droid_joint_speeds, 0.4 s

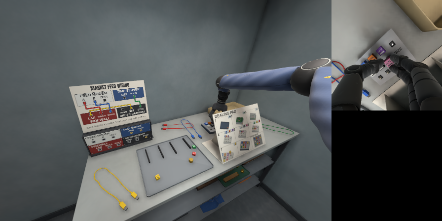R joints 111 24 -131 62 -68 32 -122, 994 -325 68, 1 2 -100, -35 -93 -3, 14, tips 0 -18 177, 15 18 178, -15 18 178. Torso joints 550. Base. Camera 149 6 595, 88 11 -46, 12 -99 0

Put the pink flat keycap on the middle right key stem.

[-0.04, -0.02, -0.01, -0.01, 0.01, -0.05, 0.05, 1.00, 0.000, 0.000, 0.000, 0.000, 0.000, 0.000, 0.000, 0.000, 0.000, 0.000, 0.000, 0.000, 0.000]
